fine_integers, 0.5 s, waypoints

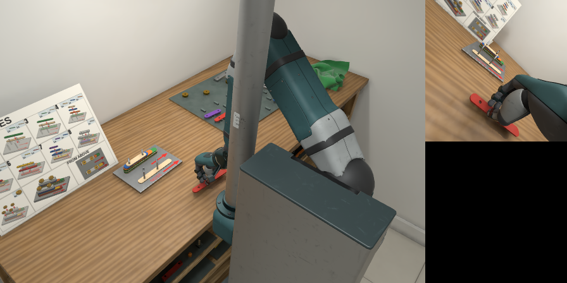R 121 431 38, 3 3 -100, 13 99 3, 5, tips 14 36 124, 23 54 125, 6 58 125. Base. Camera -525 -151 924, 58 50 -64, 67 -74 3
12074,43117,3764,2109,31039,459,459,1428,3627,12355,2335,5402,12476,586,5770,12498,0,0,0

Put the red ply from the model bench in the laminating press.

9842,50487,8541,1041,31116,425,0,1575,4591,12048,2262,5047,12348,557,5256,12272,5,0,5
